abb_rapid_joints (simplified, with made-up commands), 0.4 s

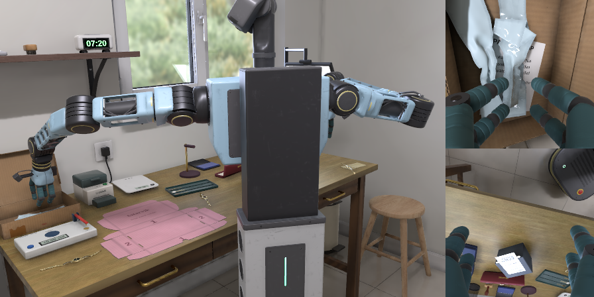R joints 5 77 5 133 -94 94 85, 376 -294 238, 17 14 -98, -73 68 -3, 112, tips 19 -66 131, 19 66 131, -19 66 131, -19 -66 131. L joints 51 90 -82 58 -72 44 -2, 364 740 81, 28 20 -94, 78 53 34, 25, tips 19 20 131, 19 -20 131, -19 -20 131, -19 21 131. Torso joints 690. Base. Camera -1059 274 584, 96 -13 -25, -14 -99 -3
T_ROB_R: MoveAbsJ [4.5,76.5,5.3,133.1,-93.8,93.6,85.0], v10, fine, tool0;
T_ROB_R: g_MoveTo 111.7;
T_ROB_R: Set_thumb [18.6,-66.0,131.1];
T_ROB_R: Set_index [18.6,66.0,131.1];
T_ROB_R: Set_middle [-18.6,66.0,131.1];
T_ROB_R: Set_ring [-18.6,-65.9,131.1];
T_ROB_L: MoveAbsJ [50.6,90.3,-81.6,58.2,-71.7,44.1,-2.5], v10, fine, tool0;
T_ROB_L: g_MoveTo 24.5;
T_ROB_L: Set_thumb [18.7,20.5,130.9];
T_ROB_L: Set_index [18.6,-20.3,130.8];
T_ROB_L: Set_middle [-18.6,-20.3,130.9];
T_ROB_L: Set_ring [-18.6,20.6,130.8];
Set_torso [689.5];
Set_base [0.0,0.0,0.0];

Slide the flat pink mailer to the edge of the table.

T_ROB_R: MoveAbsJ [28.7,59.6,-22.8,128.3,-107.0,99.5,120.6], v300, fine, tool0;
T_ROB_R: Set_thumb [18.6,-65.8,131.2];
T_ROB_R: Set_index [18.6,65.7,131.2];
T_ROB_R: Set_middle [-18.6,65.7,131.2];
T_ROB_R: Set_ring [-18.6,-65.7,131.2];
T_ROB_L: MoveAbsJ [56.3,103.0,-79.4,83.6,-83.2,50.8,12.1], v300, fine, tool0;
T_ROB_L: Set_thumb [18.7,21.0,130.5];
T_ROB_L: Set_index [18.6,-20.8,131.1];
T_ROB_L: Set_middle [-18.6,-20.6,130.8];
T_ROB_L: Set_ring [-18.6,20.5,130.9];
